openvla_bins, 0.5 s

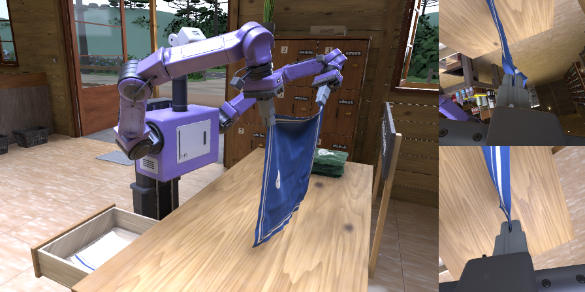R 134 -68 829, 23 90 37, 78 6 -62, 2. L 366 -161 1108, -39 82 -42, 59 -13 -80, 2. Base. Camera 1414, 2 -96 -29

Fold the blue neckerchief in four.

138 130 119 119 130 126 0 139 134 121 125 124 125 0 128 128 128
